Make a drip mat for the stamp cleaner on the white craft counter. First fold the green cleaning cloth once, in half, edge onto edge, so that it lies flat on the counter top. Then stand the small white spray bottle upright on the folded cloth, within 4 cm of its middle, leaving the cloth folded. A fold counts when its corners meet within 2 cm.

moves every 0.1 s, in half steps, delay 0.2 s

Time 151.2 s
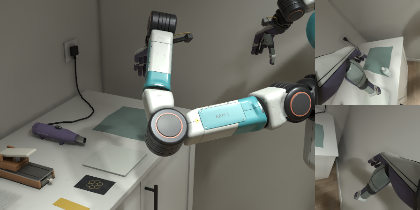C523 R595611619500600500467500594093t515490622i521603619m504605623r487605619l472601598e683539593 L498614569500600500533500406093t515510622i521397619m504395623r487394619l472399598e505619484

hold
L501514506500496500500t500496500i500503501m500504500r500504500l500502501
L503536515502492501500t500493500i500506502m500507500r500507500l500505503
L504556524503488502500t500490500i500509503m500510500r500510500l500507504
R501498498 L504570531506484502500t500489500i500510503m500511500r500511500l500506503
R501498498 L505576532506484502500t500489500i500511502m500511500r500511500l501507503
L505578527504486501500t500489500i500511501m500511500r500511500l501508503
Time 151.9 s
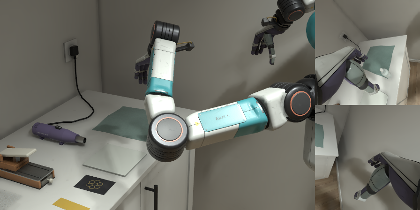C523 R595611619500600500467500594093t515490622i521603619m504605623r487605619l472601598e683539593 L498626575499600502542502409080t515500622i521405622m504405623r488405620l472405602e506624483

L504574521503490502500t500496500i500502500m500501500r500505500l501506502
L501568511502494501500t501480498i499509501m500505500r500504500l500505502
L502564504t500503500i500503500m500502500r500501500l499500500e512526484
L502562501t500502500i500503500m500505500r500502500l500501501e514526483
L501556498t499505501i500498500m500501500r500502500l500502501e514526486
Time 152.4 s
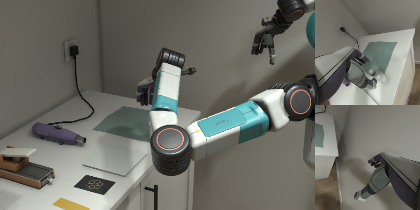C523 R595611619500600500467500594093t515490622i521603619m504605623r487605619l472601598e683539593 L499646579498600504549505413051t516483622i521418624m504415623r488415620l472413605e509631480

L501550498t501485498i500505500m500505499e513524487
L501532498t500500499i500496500m500501500l500501500e509516492
L500512500t500502500i500499500e502506497
L500500500t500501500i500496500m500501500e500500497
Lt501482497i500508500m500505499
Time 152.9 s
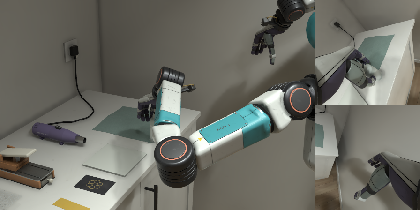C523 R595611619500600500467500594093t515490622i521603619m504605623r487605619l472601598e683539593 L499657579497600504549505413053t515485622i521416623m504418623r488416620l472415606e512636477

Lt500501500i500497500m500499500l500501500
Lt499503500i500499499m500501500r500504500l500504501
Lt499511501i500500499m500504500r500507500l500507502
Li500507499m500509500r500510500l500508502
Li500510500m500511500r500511500l501509501
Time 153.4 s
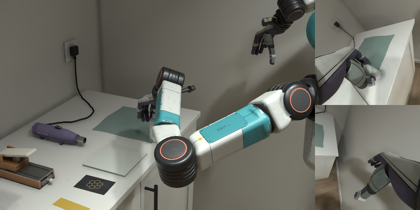C523 R595611619500600500467500594093t515490622i521603619m504605623r487605619l472601598e683539593 L499657579498600504549505413050t515484622i521417623m504420623r488420620l472418606e512636477

Li500511500m500511500r500511500l501509501
Lt500501500i500511500m500511500r500511500l500510500
Li500511500m500507500r500506500l500506500
Li500510499m500504500r500506500l500506500
Lt500498500i501500500m499500500r500503500
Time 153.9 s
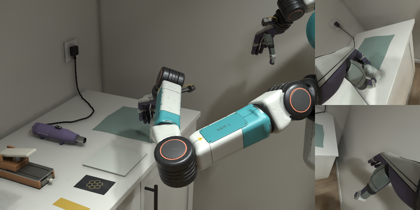C523 R595611619500600500467500594093t515490622i521603619m504605623r487605619l472601598e683539593 L499657579497600504549505413037t515487622i521433623m504437623r488436620l472432608e512636477

Lt500492500i500499500m500501500r500503500l500504500
Lt500500501i500499500m500501500l500502500
Lt500498500i500503500m500503500l500502500
Lt500502500m500501500
hold
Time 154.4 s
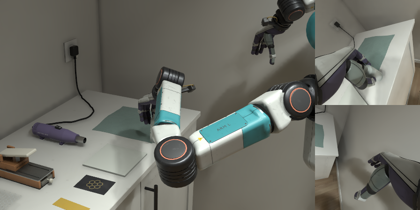C523 R595611619500600500467500594093t515490622i521603619m504605623r487605619l472601598e683539593 L499657579497600504549505413033t515485622i521436623m504438623r488439620l472437608e512636477

Lt500496500i500502500m500501500
Lt500489499m500503499
Lt501484497i499504499m500504498r500503500l500503500
Lt501482496i499507498m501506498
L500486500i499508498
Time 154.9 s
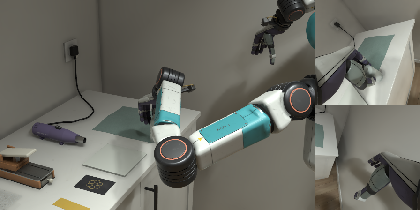C523 R595611619500600500467500594093t515490622i521603619m504605623r487605619l472601598e683539593 L499657579497600504549505413030t515482622i521437623m504438623r488440620l472438608e512636477

L500464500t501484496i500511497m501509497r500503500l500503500
L492446497502498501500t501484497
L482440494500494500500
L460454489500490500500
L435472482500484500500
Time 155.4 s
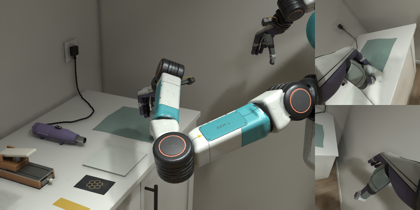C523 R595611619500600500467500594093t515490622i521603619m504605623r487605619l472601598e683539593 L497647579497600504551505414029t515482622i522438622m504438623r488444620l472442608e510632479

L419488474500480500500t501482496i499508498
L410496472500478500500
L409500474500476500500e500494497
L409500474499476502500e497488498
L410500472499476502500e495486503
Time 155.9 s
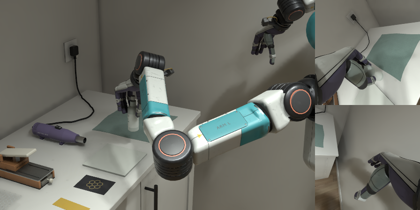C523 R595611619500600500467500594093t515490622i521603619m504605623r487605619l472601598e683539593 L475644573497600504566505425029t515482622i521437623m504438623r488444620l472443608e510632479

L410500472500476500500e493484505
L409500474500478503500e492480507
L410500472500478503500e491474508
L420508475500478500500e491478511
L434524481499482502500e494482508
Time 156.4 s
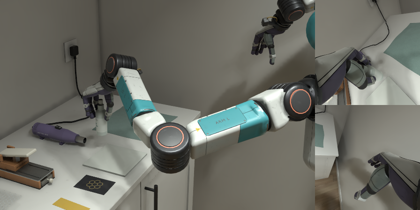C523 R595611619500600500467500594093t515490622i521603619m504605623r487605619l472601598e683539593 L449644565496600503581505442029t515482622i521437623m504438623r488444620l472443608e507626481

L456536488500488503500
L482538494
L497528498
hold
hold
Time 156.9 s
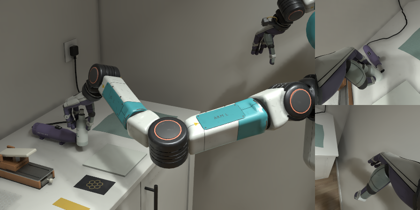C523 R595611619500600500467500594093t515490622i521603619m504605623r487605619l472601598e683539593 L439653562496600503586505449029t515482622i521437623m504438623r488444620l472443608e507626482

hold
hold
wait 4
L500500484
L498502468
L498504460
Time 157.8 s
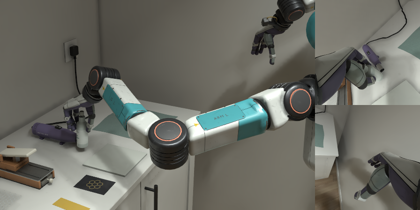C523 R595611620500600500467500594093t515490622i521603619m504605623r487605619l472601598e683539593 L439653561495600503586506449029t515482622i521437623m504438623r488444620l472443608e508627481

L498506463
L497510475
L497512488
L501514496
L501514498
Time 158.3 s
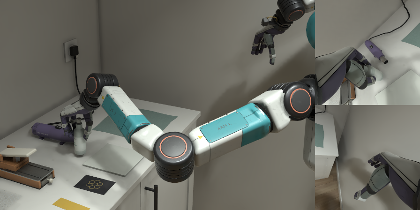C523 R595611619500600500467500594093t515490622i521603619m504605623r487605619l472601598e683539593 L438655553495600503586506449029t515482622i521437623m504438623r488444620l472443608e511634478

Lt500482496m500508497
L500500500
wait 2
Lt500491498i500504499m500504498
Lt501500500i501500500m501500500
Lt500501500i500499500m500499500r500499500l500499500
hold
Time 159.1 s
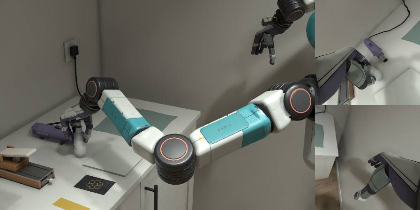C523 R595611619500600500467500594093t515490622i521603619m504605623r487605619l472601598e683539593 L438657553495600503586505449029t515482622i521437623m504438623r488444620l472443608e511634478

Lt500501500i499499500m500499500r500498500l500498500
Li500499500m500499500r500498500l500498500
Lt500505500i500494500m500495500r500494500l500494500
Li500489500m500489499r500489500l499488500
Lt499506499i500486500m500485499r500485500l500487500
Li500489500m500487499r500483500l499483499
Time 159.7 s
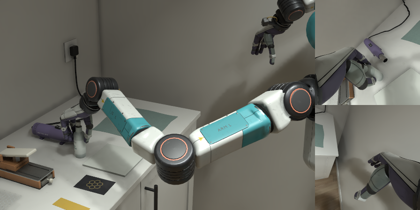C523 R595611619500600500467500594093t515490622i521603619m504605623r487605619l472601598e683539593 L438657553495600503586505449038t516486622i521432623m504434624r488440620l472438608e511634478

Lt499501500r500486500l500487498
Lt500498500m500497500l501490498
L500486500t500497500l501496499
L500462500t500497500
L501438498
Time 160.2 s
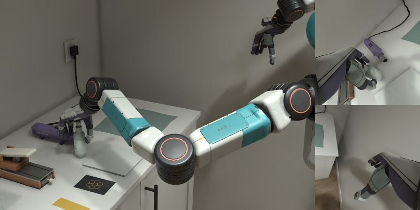C523 R595611619500600500467500594093t515490622i521603619m504605623r487605619l472601598e683539593 L438657553495600503586505449054t515489622i521419623m504419623r488419620l472418606e511634478

L501426498
L502426507
L504430521498498499500
L508452545498496499500
L516484574500494497500
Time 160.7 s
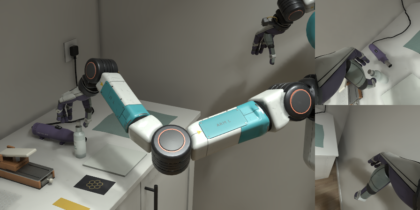C523 R595611619500600500467500594093t515490622i521603619m504605623r487605619l472601598e683539593 L438640554495600503586505450052t515486622i521419623m504419623r488419620l472417606e507625482

L518508593498492496500
L519516602498492496500
L519524599500492497500e488402567
L520534594500494497500e495424575
L517548585500496497500
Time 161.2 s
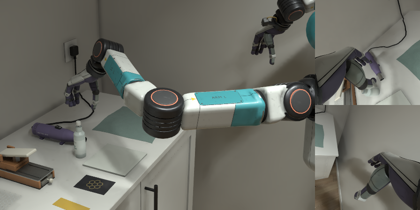C523 R595611619500600500467500594093t515490622i521603619m504605623r487605619l472601598e683539593 L442638577498600500589502455052t515486622i521419623m504419623r488419620l472417606e503600494

L514556572
L513564558
L512568550
L509564543
L507552536
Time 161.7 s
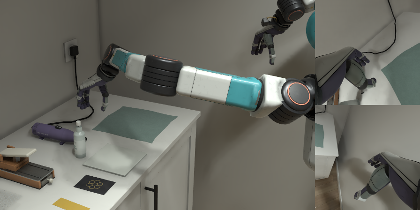C523 R595611619500600500466500594093t515490622i521603619m504605623r487605619l472601598e683539593 L446653597500600499591500458052t515486622i521419623m504419623r488419620l472417606e503591514

L505532522
L504512508
hold
hold
L498498499500498500500
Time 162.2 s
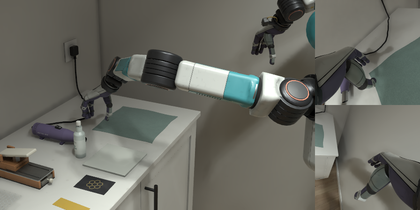C523 R595611620500600500467500594093t515490622i521603619m504605623r487605619l472601598e683539593 L448663604500600500591500458052t515486622i521419623m504419623r488419620l472417606e503591520

L498498496
L500498497
L500508497t500497500i500504500m500503500r500503500l500501500
L501524496t500499500i500502500m500501500l500503501
L501534493t501494499i500504500m500502500
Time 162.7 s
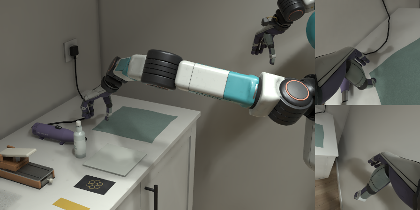C523 R595611619500600500467500594093t515490622i521603619m504605623r487605619l472601598e683539593 L448663604500600500591500458052t515486622i521419623m504419623r488419620l472417606e503592521

L499534494t500499500i500501500m500502500l500499500
L500528497m500501500l500501500
L502522497t500495500i500504500m500502500
R501498498 L501514498t500499500i499500500
R499500502 Lt501497500i500502500r500503500l500503501
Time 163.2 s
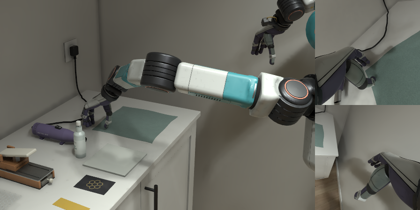C523 R595611619500600500467500594093t515490622i521603619m504605623r487605619l472601598e683539593 L448671603500600500591500458046t515483622i521423623m504422623r488422620l472420607e503594522

L497510498t501500501i500498500r500501500l501501500
R496500502
Ll500499500
L500508497
L500506497t501498500
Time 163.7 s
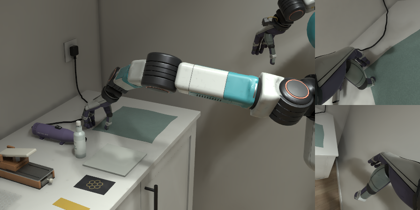C523 R595611620500600500466500594093t515490622i521603619m504605623r487605619l472601598e683539593 L448672603500600500591500458045t514483622i521423623m504423623r488423620l473422607e503594522

L500504497
Lt501498500
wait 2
Lt500496500i500503500m500503500r500505500l500503501
Lt500495500i500505500m500505500r500506500l500505501
Lr500506499
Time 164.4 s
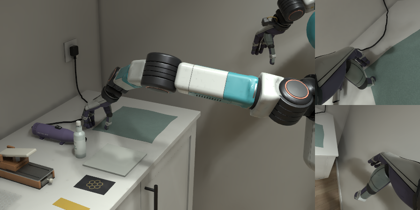C523 R595611620500600500466500594093t515490622i521603619m504605623r487605619l472601598e683539593 L448671603500600500591500458044t515482622i521423623m504424623r488424620l472422607e503594522

Lt500496500i500505500m500505500r500507499l500506500
Lt500496500i500504500m500505500r500506500
Li500504500m500505500l500504500
L500504497t500496500i500504500m500505500r500504500l500505500
R500500500 Lt500496500i500504500m500505500r500505500l500506500
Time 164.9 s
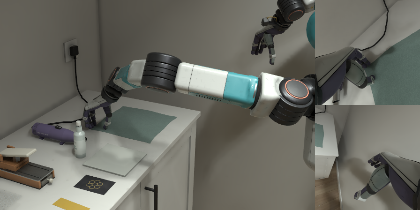C523 R595611619500600500466500594093t515490622i521603619m504605623r487605619l472601598e683539593 L448671602500600500591500459031t515477622i521431623m504432623r488434620l472430608e503594521

R502500501 Lt500496500i500505500m500505500r500506500l500506500
L500504500t500495500i500505500m500505500r500505500l501505500
Lt500495500i500505499m500505500r500505500l501504500
Li500505499m500505500r500505500l500504500
Lt501495500m500505500r500505500l500504500
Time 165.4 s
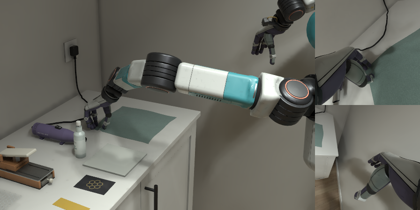C523 R595611620500600500467500594093t515490622i521603619m504605623r487605619l472601598e683539593 L448671603500600500591500458019t514473622i521438623m504439623r488441620l473438608e503594522

Lt501495500i500501500m500505500r500505500l500505500
Lt501495500m500505500r500505500l500505499
Lt500495500m500505500r500505500l500505499
L498504496t500495500i500503499m500505500r500505500
Lt500495500i500504499m500505500l500501500
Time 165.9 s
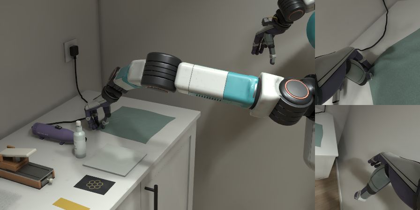C523 R595611620500600500467500594093t515490622i521603619m504605623r487605619l472601598e683539593 L448671603500600500591500458008t515467622i521440622m504447623r488449620l472445607e503594522

Lt500495500m500505500
Lt500495500i500498501
Lt500495500l500502500
R498498499 Lt500494500i500499500l500504499
L501506498t500494500i500504499
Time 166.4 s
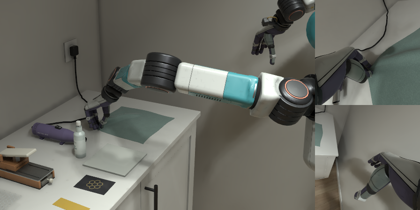C523 R595611619500600500467500594093t515490622i521603619m504605623r487605619l472601598e683539593 L448671603500600500591500458000t515461622i521442622m504451624r488452620l472446607e503594522

L500506497t500498499i500503499
Li500498501
Li500499501
Li500497501
Li500501500
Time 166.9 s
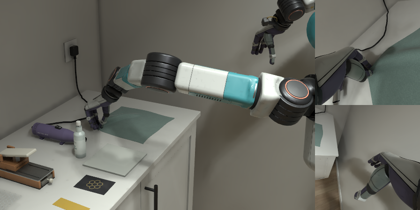C523 R595611620500600500466500594093t515490622i521603619m504605623r487605619l472601598e683539593 L448671603500600500591500458000t515461622i521442622m504451624r488452620l472450606e503594522

L501506498i500504499
Lt500498500
Li500504499
Li500504499
Li500504499
Li500504499
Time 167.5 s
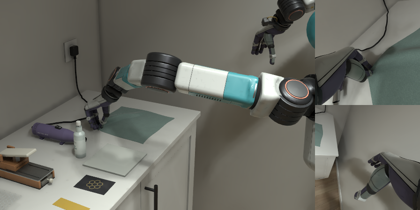C523 R595611619500600500466500594093t515490622i521603619m504605623r487605619l472601598e683539593 L448671603500600500591500458000t515461623i521446621m504451624r488452620l472450606e503594522

Li500505498
Lt500494498i500502499m500503498
Lt501487495i499505498m501505497
Lt502481491i499508497m501507496
Lt502480491i499510497
L500502500
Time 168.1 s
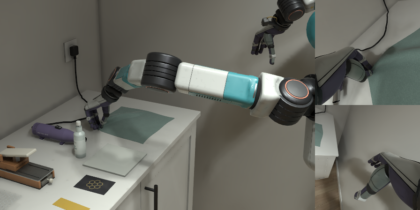C523 R595611619500600500466500594093t515490622i521603619m504605623r487605619l472601598e683539593 L448671602500600500591500459000t515460622i521447620m504451624r488452620l472450606e503594521

L504490498
L508468496
L517448488502500504500
L532440479504500508500
L545444469506500512500e497508423
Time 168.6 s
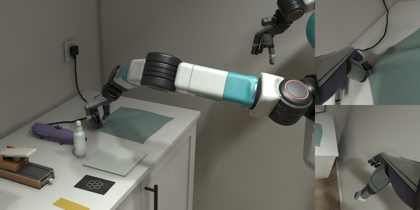C523 R595611620500600500467500594093t515490622i521603619m504605623r487605619l472601598e683539593 L449667602499600500591501458000t515460622i522448620m504451623r488452620l472450606e502592517

L554450461508500516500e497534411
L563460455508500519500
L570470456508500522500
L570486456508500522500
L566504458510500520500
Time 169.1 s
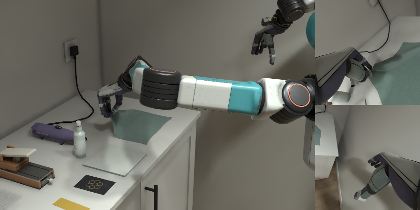C523 R595611619500600500467500594093t515490622i521603619m504605623r487605619l472601598e683539593 L463653593484598507590517459000t515460622i522448620m504451623r488452620l472450606e502602495

L558516462508500516500t502480491
L548518469504500514500
R501498498 L532514479504500508500
L513508493502500504500
L500502497
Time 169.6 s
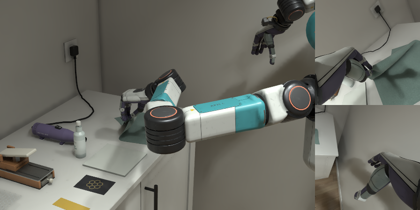C523 R595611619500600500467500594093t515490622i521603619m504605623r487605619l472601598e683539593 L478655583468594515585535461000t515460622i522448620m504451623r488452620l472450606e506620483

hold
hold
R501500498
hold
hold
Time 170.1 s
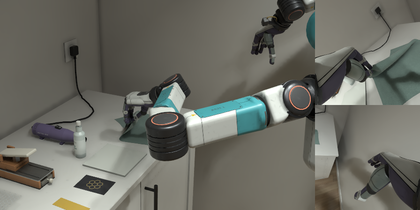C523 R595611620500600500466500594093t515490622i521603619m504605623r487605619l472601598e683539593 L478655583467593515585536461000t515460622i522448620m504451623r488452620l472450606e506621483

hold
L507510498500494503500
L513522493502488507500
L517530491504486508500
L520534488504486508500
R501498498 L522536485504490511500
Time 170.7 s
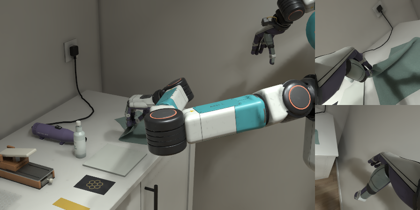C523 R595611620500600500466500594093t515490622i521603619m504605623r487605619l472601598e683539593 L480660582462592514586540468000t515460622i522448620m504451623r488452620l472450606e505617485

L521538486504494514500
R502500501 L517536491503498510500
R500500500 L515528494502500507500
L509514495
L502504497
